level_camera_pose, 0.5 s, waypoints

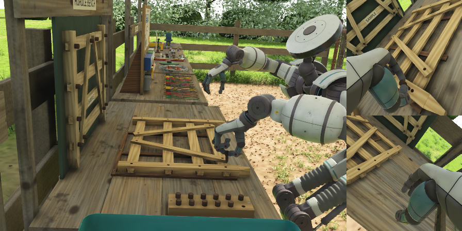R 267 429 1970, 1 100 0, -98 1 -19, 52, tips 21 22 153, 30 94 155, 5 94 155. L 225 503 1180, -2 100 1, 85 2 -53, 3, tips 24 -40 133, 27 -73 136, 9 -55 81. Base. Camera 588, 1 29 96, 100 -5 0
R567607743501600500402501481052t500500500i500500500m500500500 L556626545498600501585502447003t500500500i500500500m500500500 B500500500

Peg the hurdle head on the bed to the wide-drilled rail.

L556633545498600501585502447000t501496499i501504499m500501501
